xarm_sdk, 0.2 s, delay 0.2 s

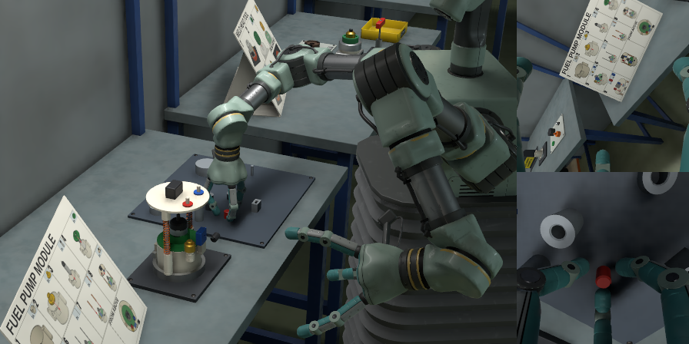R 474 -281 18, 0 0 -100, -96 28 0, 32, tips 0 -24 147, 20 12 146, -20 12 146. L 387 480 331, 82 -43 -37, -56 -72 -41, 142, tips 0 82 147, 71 -41 147, -71 -41 147. Base. Camera 575 1544 1062, -9 -89 -46, -100 9 2
right.set_servo_cartesian([473.5, -280.6, 17.7, 180.0, 0.1, -106.0])
right.set_gripper_position(189)
right.move_thumb(0.0, -24.3, 147.0)
right.move_index(20.4, 11.7, 146.4)
right.move_middle(-20.5, 11.8, 146.3)
left.set_servo_cartesian([387.3, 479.8, 331.3, -132.2, -56.6, -80.6])
left.set_gripper_position(850)
left.move_thumb(0.0, 82.0, 146.6)
left.move_index(71.1, -41.1, 146.5)
left.move_middle(-71.1, -41.1, 146.5)
base.move(0.0, 0.0, 0.0)

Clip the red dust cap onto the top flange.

right.set_servo_cartesian([473.5, -280.7, 17.7, 180.0, 0.1, -106.0])
right.set_gripper_position(106)
right.move_thumb(0.0, -15.9, 146.3)
right.move_index(14.0, 8.4, 146.5)
right.move_middle(-14.1, 8.4, 146.4)
left.set_servo_cartesian([387.2, 479.8, 331.4, -132.2, -56.7, -80.6])
base.move(0.0, 0.2, 0.0)
